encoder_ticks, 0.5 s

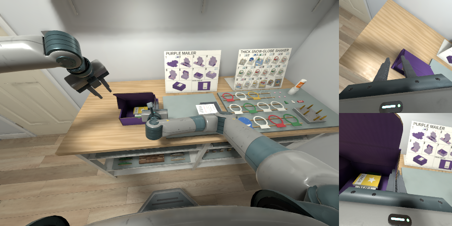R joints 56 13 -87 116 -14 -104 85, 640 28 897, 94 -2 -34, -2 -100 -1, 2. L joints 112 51 -102 125 77 -84 116, 598 268 1037, 44 10 -89, 61 -76 22, 41. Torso joints 666. Base. Head -6 49. Camera 133 -6 1388, 65 -7 -75, -10 -100 0
2688,2194,1059,3373,1889,870,3014,2,3317,2627,889,3469,2923,1088,3363,41,666,0,0,2048,1984,2603

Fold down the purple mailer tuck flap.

2687,2195,1061,3374,1893,870,3014,0,3313,2481,935,3211,3136,1047,3708,66,665,0,0,2048,1986,2602
